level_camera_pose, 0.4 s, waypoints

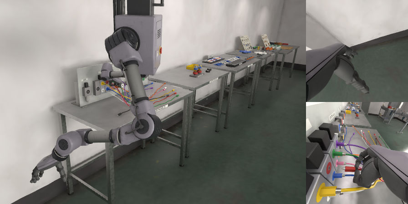R -306 624 1973, -28 90 34, 85 7 52, 0, tips 14 35 108, 21 52 110, 5 44 67, -12 42 59, -27 39 54. L -418 700 892, 0 100 0, 99 0 -14, 96, tips 15 12 123, 26 -105 124, 5 -106 125, -16 -106 122, -40 -102 103. Base. Camera 764, 1 36 93, 100 -2 0
R424656743472590534585507552000t500500500i500500500m500500500r500500500l500500500 L396675473500600500599500486096t500500500i500500500m500500500r500500500l500500500 B500500500

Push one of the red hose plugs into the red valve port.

R421656745472590534585507552000t502506498i499493496m500500496r500501498l500501497
